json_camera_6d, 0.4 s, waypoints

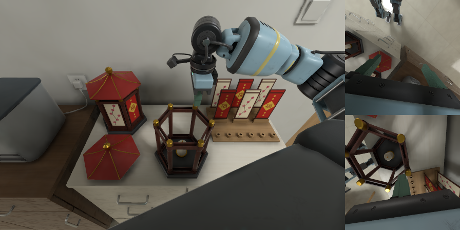R 82 -43 510, 1 70 71, 0 -71 70, 0. L -299 109 181, 0 70 71, -92 28 -27, 110. Base. Head -23 46. Camera 578, 0 -70 -72
{"right": {"position": [0.082, -0.043, 0.510], "rotation": [-1.000, 0.004, 0.005, 0.001, -0.711, 0.703], "gripper": 0.000}, "left": {"position": [-0.299, 0.109, 0.181], "rotation": [0.388, 0.659, -0.644, -0.922, 0.276, -0.272], "gripper": 0.110}, "base": [0.000, 0.000, 0.000], "head": [-0.396, 0.798]}

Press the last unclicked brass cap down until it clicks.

{"right": {"position": [0.083, -0.045, 0.533], "rotation": [-1.000, 0.004, 0.003, -0.001, -0.716, 0.698], "gripper": 0.000}, "left": {"position": [-0.299, 0.109, 0.181], "rotation": [0.388, 0.659, -0.645, -0.922, 0.276, -0.272], "gripper": 0.110}, "base": [0.000, 0.000, 0.000], "head": [-0.394, 0.797]}
